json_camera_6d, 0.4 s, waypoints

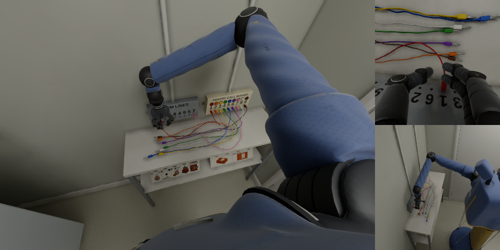R -150 -2 897, 4 57 82, -96 24 -12, 19, tips 0 -21 177, 15 20 178, -15 20 178. Base. Head -22 48. Camera 792, 0 -67 -74
{"arm": {"position": [-0.150, -0.002, 0.897], "rotation": [0.263, 0.785, -0.561, -0.964, 0.240, -0.116], "gripper": 0.019, "thumb": [0.000, -0.021, 0.177], "index": [0.015, 0.020, 0.178], "middle": [-0.015, 0.020, 0.178]}, "base": [0.000, 0.000, 0.000], "head": [-0.384, 0.837]}

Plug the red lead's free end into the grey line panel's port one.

{"arm": {"position": [-0.154, -0.016, 0.910], "rotation": [0.250, 0.792, -0.557, -0.967, 0.232, -0.104], "gripper": 0.018, "thumb": [0.000, -0.021, 0.177], "index": [0.015, 0.020, 0.178], "middle": [-0.015, 0.021, 0.179]}, "base": [0.000, 0.000, 0.000], "head": [-0.384, 0.837]}
